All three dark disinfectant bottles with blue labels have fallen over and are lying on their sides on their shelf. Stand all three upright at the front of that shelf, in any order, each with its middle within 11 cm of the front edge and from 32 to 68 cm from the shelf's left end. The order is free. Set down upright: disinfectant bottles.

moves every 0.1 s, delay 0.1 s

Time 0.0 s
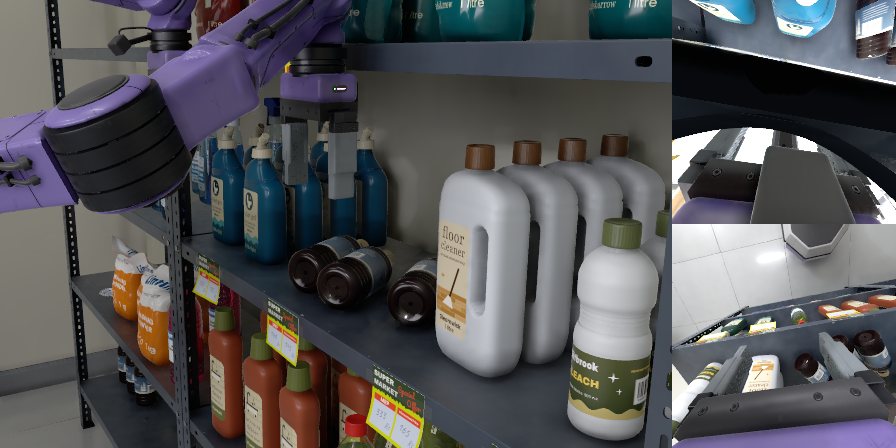C513 R497539460500600500448500585094e460517392 L435533552500600500552500415094e352468559

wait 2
R500499500e500501501 L500499500e500503499
Re500502502 Le499506499
Re500504503 Le499509498
Re500505503 Le498512497
Re499506504 Le498515496
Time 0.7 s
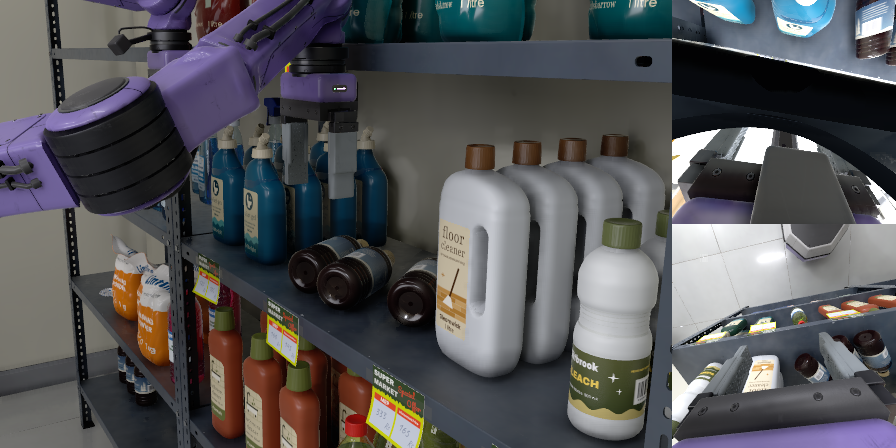C513 R497539460500600500448500585094e460518392 L435533552500600500552500415094e352469558

Re499507505 Le498518495
Re498508506 Le499520495
Re498508506 Le499522495
Re497508506 Le500523494
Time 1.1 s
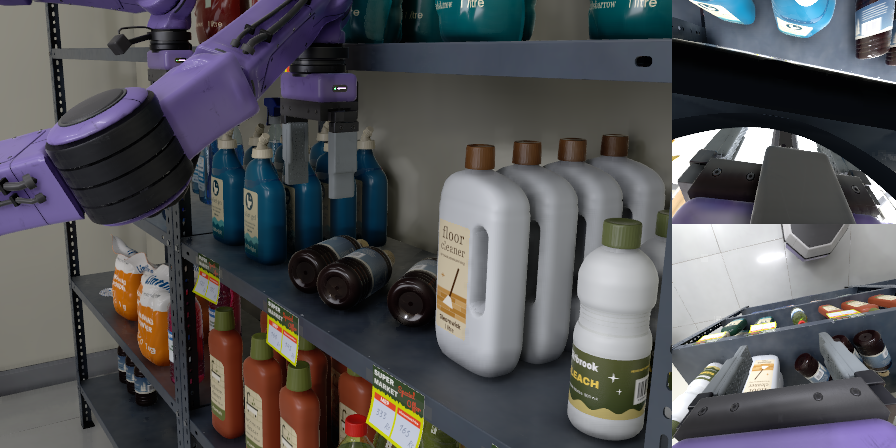C513 R497539459500600500448500585094e459521394 L435533552500600500552500415094e351475557

Re496507507 Le500524494
Re496507507 Le501524493
Re495507507 Le502524493
Re495506508 Le502524493
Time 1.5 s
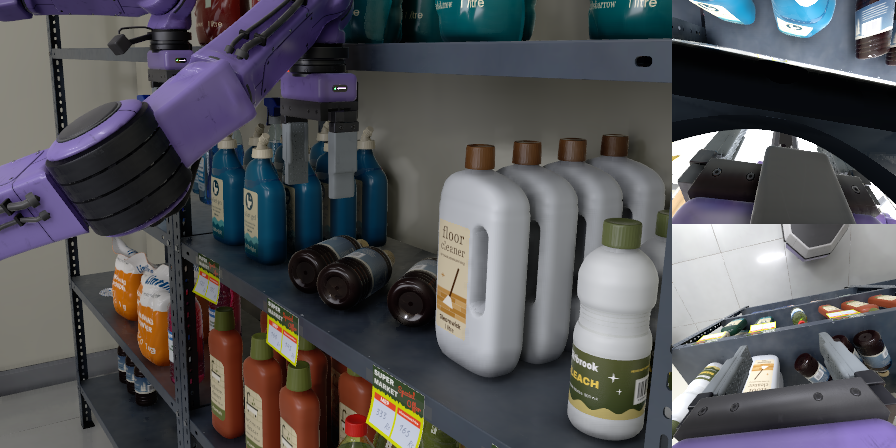C513 R497539460500600500448500585094e458523396 L435533552500600500552500415094e351483555

Re494506508 Le503524494
Re494505507 Le503522494
Re494504506 Le503520495
Re495503505 L500501500e503516496
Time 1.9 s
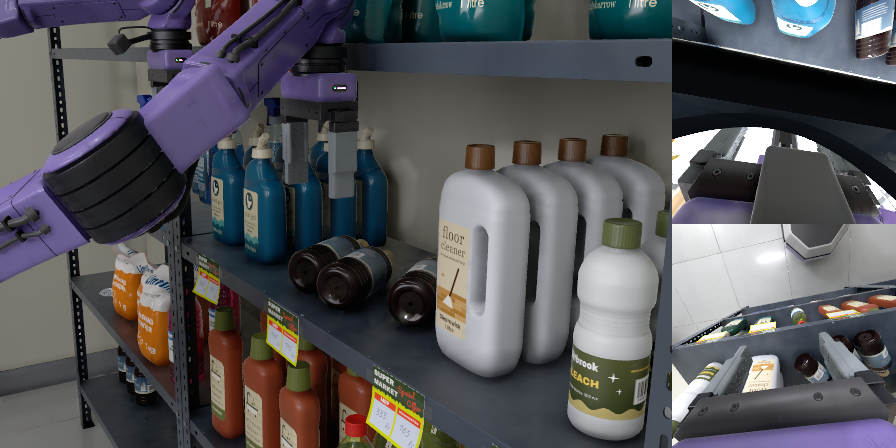C513 R497539460500600500448500585094e457525398 L435533552500600500552500415094e352491553

R500501500e496503504 Le503513497
Re497502503
hold
hold
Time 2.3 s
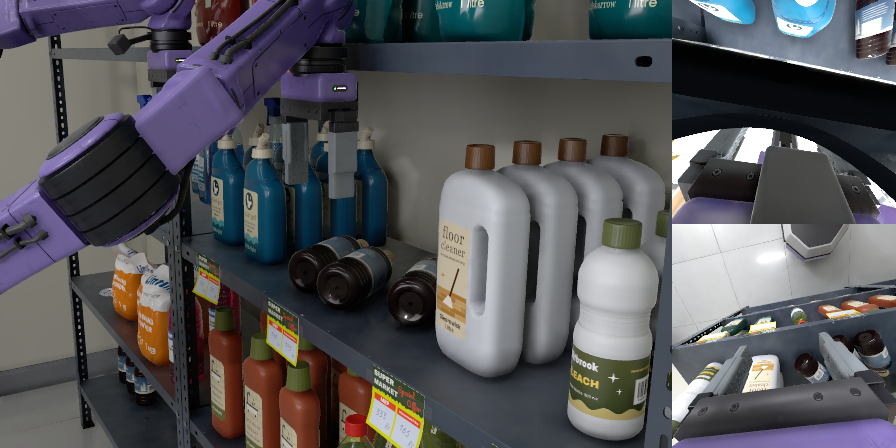C513 R497539460500600500448500585094e455526400 L435533552500600500552500415094e353496551

hold
R498501500500499500492
R490503499502492499500
R482505500504483497500e496508481
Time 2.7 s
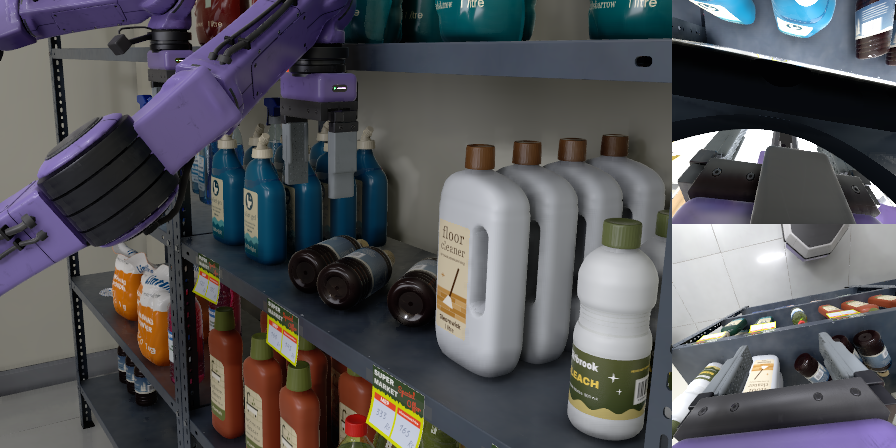C513 R497539460500600500448500585093e455526400 L435533552500600500552500415094e353496551

R478508503505475495500e494508478
R480509509506470494500e495508481
R484510515507467493500
R489510519507465492500
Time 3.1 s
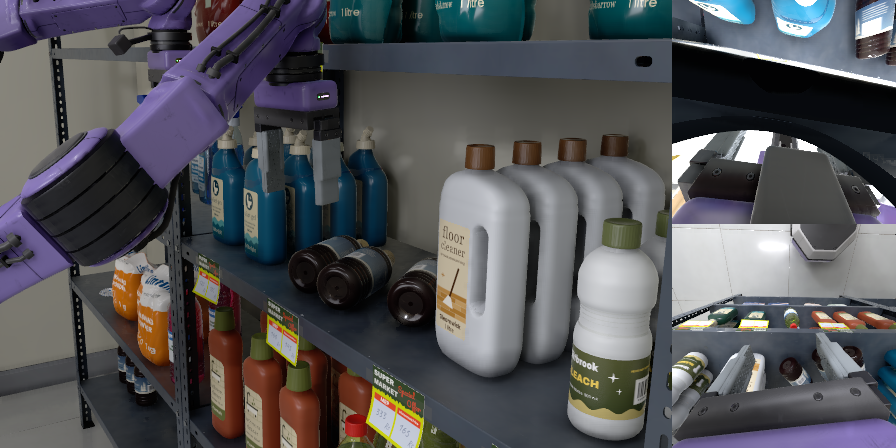C513 R491542460504600506428499570086e453529394 L435533551500600500552500415094e353497551

R492511520506464491500
R494511521505464490500
R495510521505465489500
R495510522504465488500
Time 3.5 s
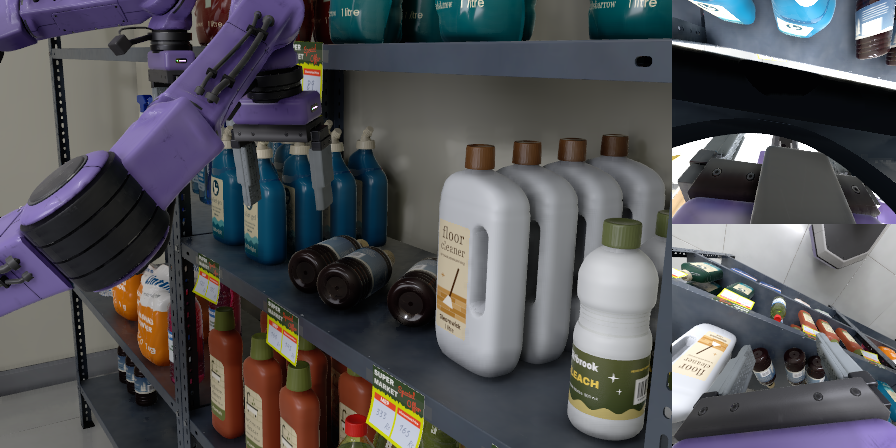C513 R488545467510598516406504534086e454533391 L435533552500600500552500415094e353497551

R496510523504465487500
R497511524503465487500
R498510524503466486500
R498510524502466485500
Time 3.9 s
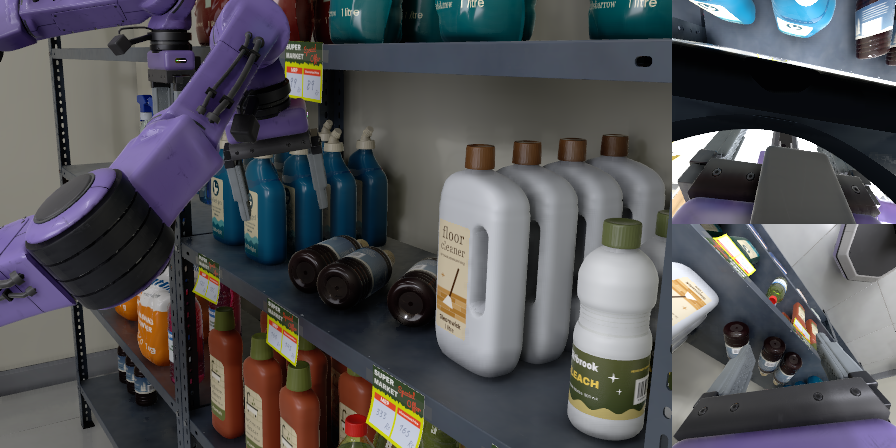C513 R486549475516595525402518494086e456537391 L435533552500600500552500415094e353497551

R498510524502467484500
R498509525501467484500
R499509526501467483500
R500509526500467482500
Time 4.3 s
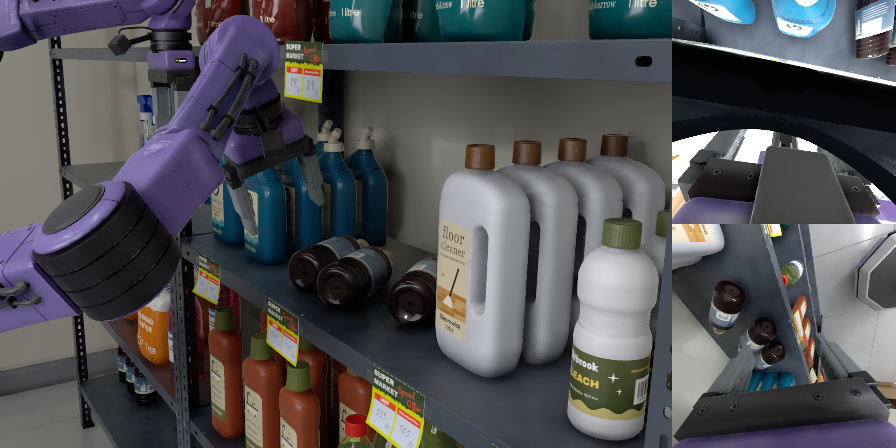C513 R486553483521592534417535457086e457539391 L435533552500600500552500415094e353497551

R501510526500468481500
R502509527500469480500
R502509527499469480500
R503509528498469479500
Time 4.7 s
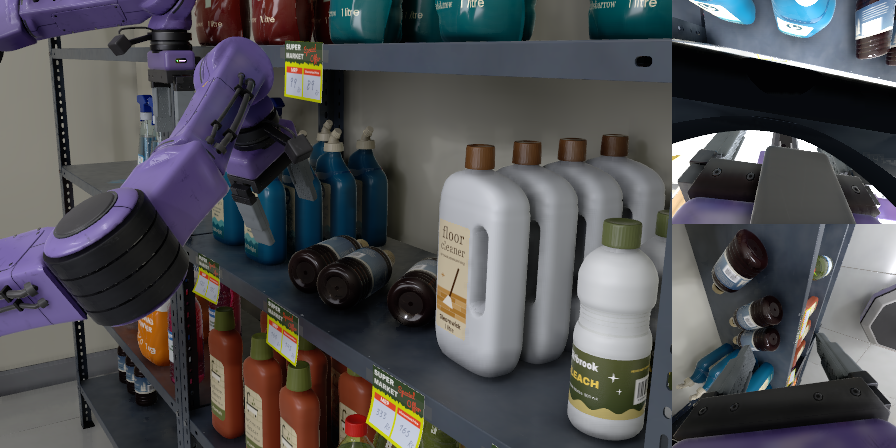C513 R486556492525587543448550430086e458541392 L435533552500600500552500415094e353497551

R504509528498470478500
R505509528498471477500
R505508528498471476500
R505508528497472476500
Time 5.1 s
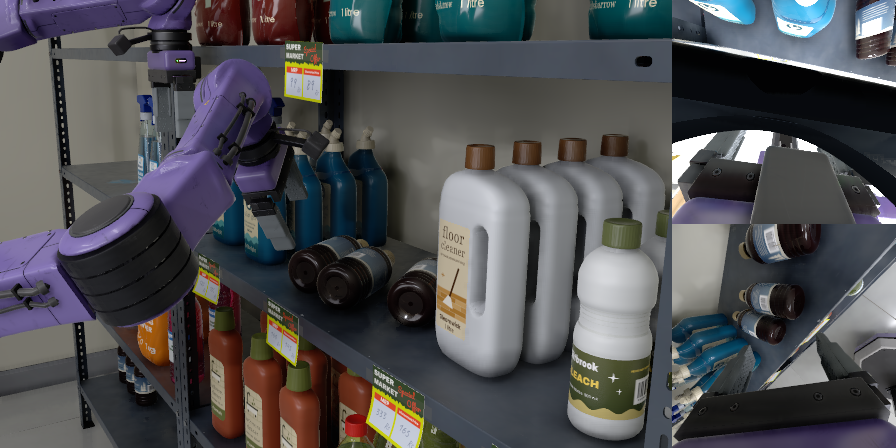C513 R487559502530581551490556417086e460542395 L435533552500600500552500415094e353497551

R506508529496472475500
R507508529496473475500
R508508530496474474500
R509508530496475474500
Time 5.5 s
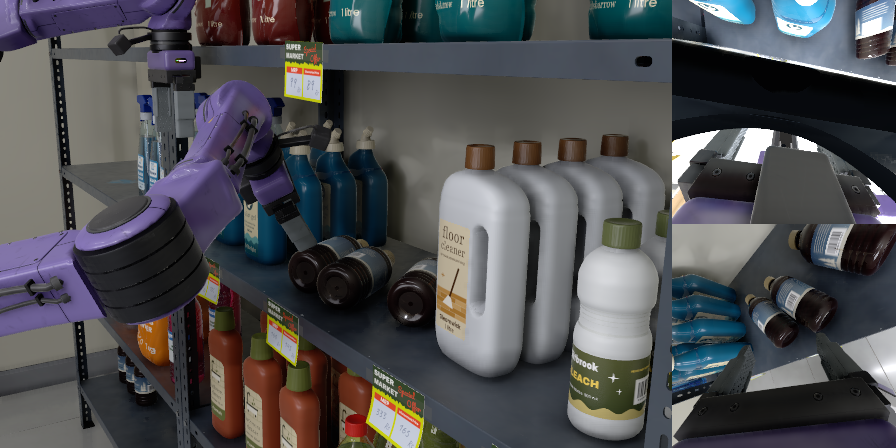C513 R489562512534574558534548419086e461543399 L435533552500600500552500415094e353497551

R509508530495475473500
R509508529495476473500e506507516
R510506528495479474500
R509506525496481477500
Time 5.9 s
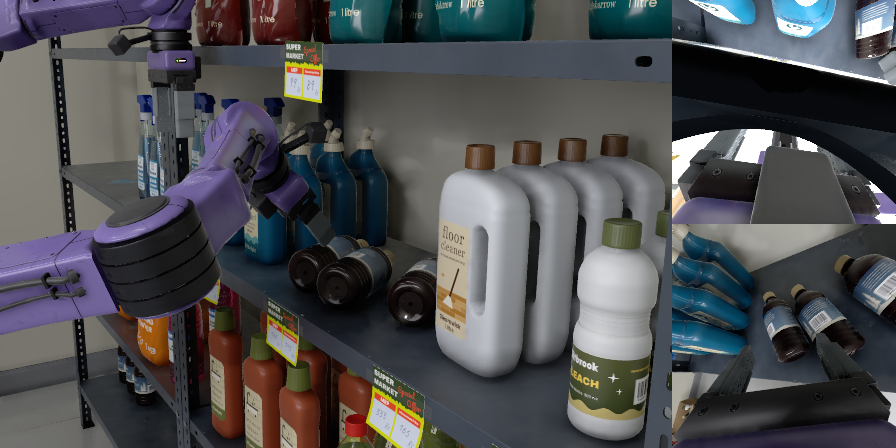C513 R492564522537566565568527432086e463544404 L435533552500600500552500415094e353497551

R508505522496484480500
R507505518497487483500
R504503512498492489500
hold
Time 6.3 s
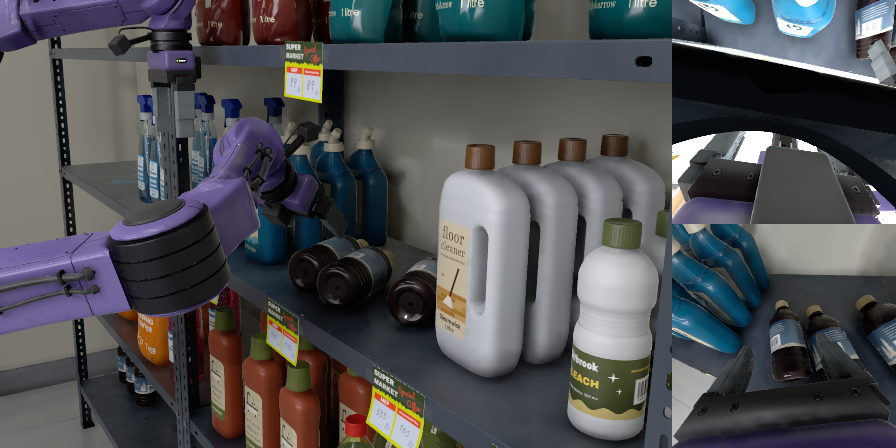C513 R495566530539560569585505448086e465545409 L435533552500600500552500415094e353497551

R501500501500499498500
hold
hold
hold
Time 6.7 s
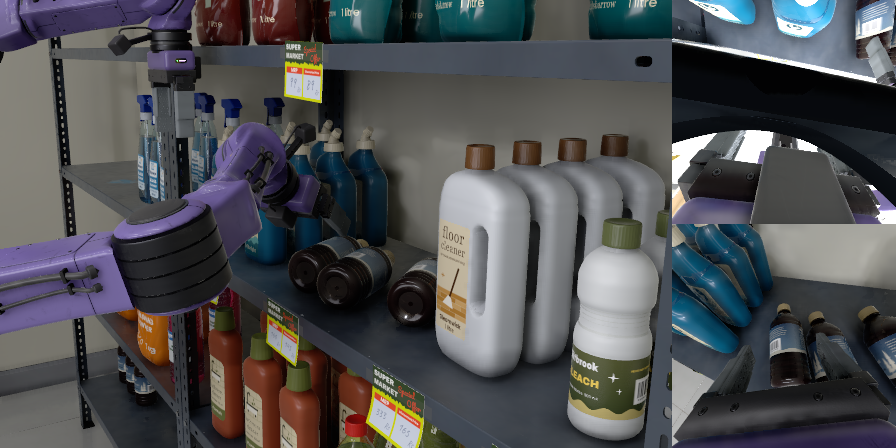C513 R496567531540559570587500450086e465546410 L435533552500600500552500415094e353497551

R505504509497500502489
R510509517494501503500
R513516524489501505500
R513521525486501507500
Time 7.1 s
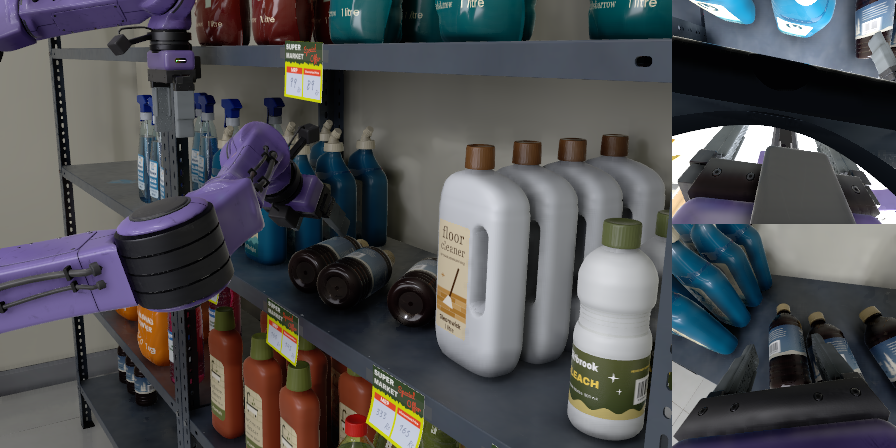C513 R497568534539561569587500450075e465545413 L435533551500600500552500415094e353497551

R511525522484501509500
R508527518484502510500
R506528513485502510500
R504527511486502509500
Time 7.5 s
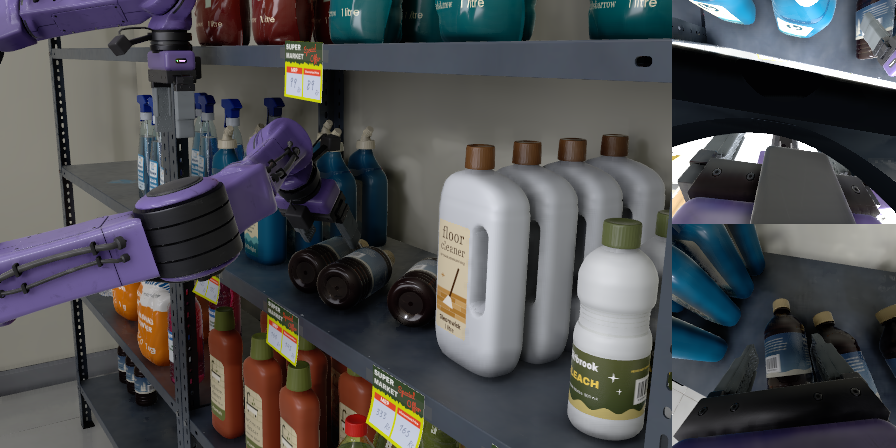C513 R501576541533576556586500449075e465543429 L435533552500600500552500415094e353497551

R504527510488502507500
R504527510490501506500
R504522511494501504500
R504517509496501503500
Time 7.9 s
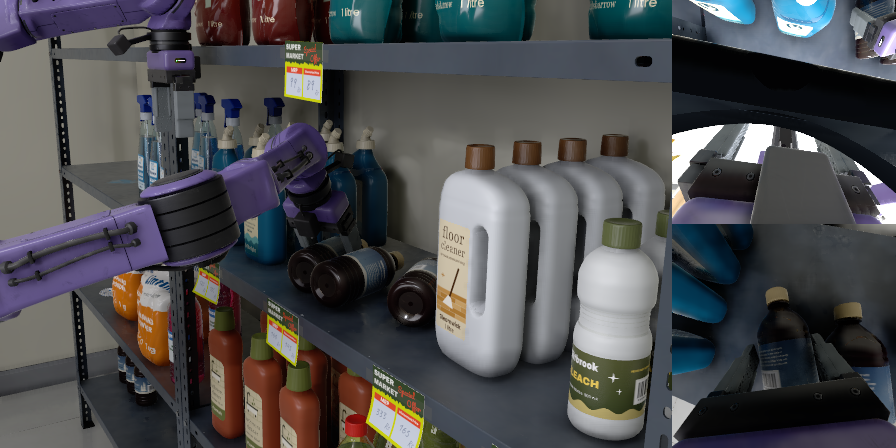C513 R503585545527586543585500447075e463544442 L435533552500600500552500415094e353497551

R502511507
hold
hold
hold
